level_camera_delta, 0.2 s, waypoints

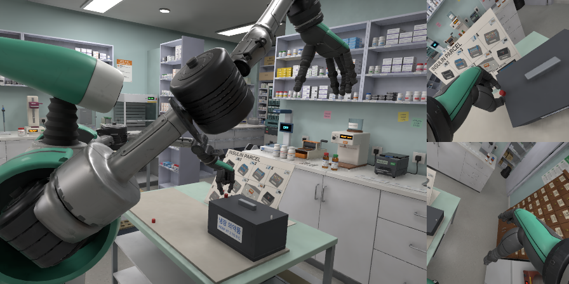R 238 -33 669, -1 100 0, 93 1 38, 96, tips 15 -12 123, 21 106 124, 4 106 125, -13 107 122, -28 104 102. L 62 355 1093, 7 100 0, -79 5 -61, 10, tips 15 -29 124, 15 -65 126, 7 -43 74, -10 -40 66, -22 -39 59. Base. Camera 523, 1 15 99, 100 -4 0

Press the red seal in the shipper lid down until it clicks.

R499500500 L488496492498500492501t500500500i500500499m500500500r500500500l500500500 B500500500
